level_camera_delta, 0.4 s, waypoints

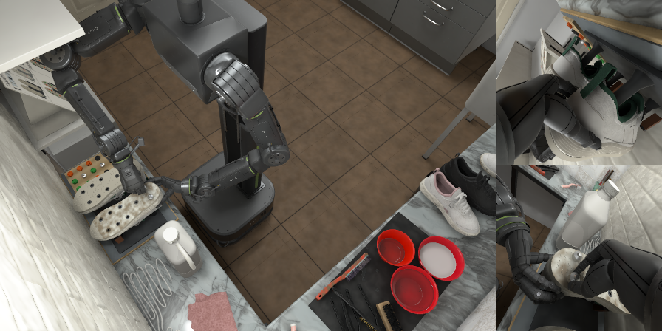R -358 1087 522, 5 100 6, 41 4 -91, 5, tips 12 26 105, 13 50 105, 6 37 59, -8 33 53, -17 32 48. L -345 1147 516, -76 -7 -65, 65 0 -76, 66, tips 12 7 104, 17 -69 106, 4 -73 106, -10 -75 102, -23 -71 92. Base. Camera 1271, 0 87 49, 100 0 0

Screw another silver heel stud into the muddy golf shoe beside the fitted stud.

R500500500501533503495t505534483i507468481m500500496r500500498l500500497 L499500500500500500485t498467502i499516498m500514497r501506500l500502500 B500500500
